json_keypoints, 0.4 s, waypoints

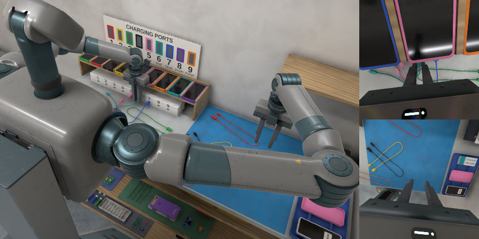R 502 -490 1098, 0 0 -100, -1 -100 0, 40. L 668 194 885, 0 0 -100, 0 -100 0, 15. Base. Camera -280 -501 1839, 66 31 -68, 47 -88 6
{"right": {"points": [502.1, -490.0, 1218.3, 502.0, -460.3, 1098.2, 501.5, -520.2, 1098.3]}, "left": {"points": [668.6, 193.9, 1004.6, 668.2, 176.2, 884.7, 668.3, 211.0, 884.6]}, "base": [0.0, 0.0, 0.000]}

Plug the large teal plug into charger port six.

{"right": {"points": [501.6, -490.2, 1218.4, 501.5, -460.4, 1098.4, 501.1, -520.3, 1098.4]}, "left": {"points": [678.6, 193.6, 1004.7, 678.4, 183.2, 884.7, 678.5, 203.5, 884.7]}}
